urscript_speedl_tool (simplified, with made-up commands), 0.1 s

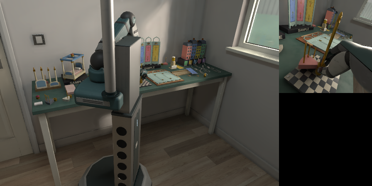R 35 626 1534, -12 88 46, 81 -18 56, 13, tips 16 31 124, 22 58 125, 5 60 126. Base. Camera 1479, 1 45 89, 100 -3 0

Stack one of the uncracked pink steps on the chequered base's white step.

speedl(in_tool([0.000, -0.003, 0.005, 0.00, 0.00, 0.00]), a=5)
rq_move(255)
set_thumb([0.000, 0.000, 0.000])
set_index([0.000, 0.000, 0.000])
set_middle([0.000, 0.000, 0.000])
set_base([0.000, 0.000, 0.00])
